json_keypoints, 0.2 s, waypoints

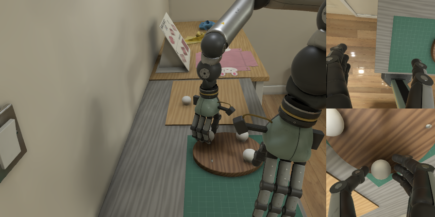R 574 -105 50, 1 1 -100, 56 83 1, 51, tips 0 -33 145, 23 31 146, 0 36 146, -23 32 146. L 485 346 221, 26 -1 -97, 0 -100 1, 126, tips 0 76 145, 23 -74 147, 0 -74 147, -23 -74 147. Base. Camera 599 802 617, 12 -88 -45, -99 -10 -7
{"right": {"points": [573.2, -105.9, 169.8, 554.0, -134.4, 49.5, 594.2, -75.6, 50.2], "thumb": [0.0, -33.3, 144.6], "index": [23.0, 31.1, 146.0], "middle": [0.0, 35.6, 146.4], "ring": [-23.0, 31.8, 146.4]}, "left": {"points": [453.7, 347.1, 336.9, 484.6, 272.8, 221.8, 485.2, 418.8, 220.2], "thumb": [0.0, 75.7, 144.9], "index": [23.0, -74.0, 146.6], "middle": [0.0, -74.0, 146.6], "ring": [-23.0, -74.0, 146.6]}, "base": [0.0, 0.0, 0.000]}

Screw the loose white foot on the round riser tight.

{"right": {"points": [574.6, -106.2, 170.0, 571.7, -139.5, 49.7, 578.1, -70.8, 50.4], "thumb": [0.0, -33.8, 144.6], "index": [23.0, 32.5, 146.0], "middle": [0.0, 33.1, 146.7], "ring": [-23.0, 32.3, 146.5]}, "left": {"points": [453.6, 346.6, 337.1, 484.5, 272.4, 221.9, 485.1, 418.5, 220.6]}, "base": [-0.1, -0.1, 0.000]}
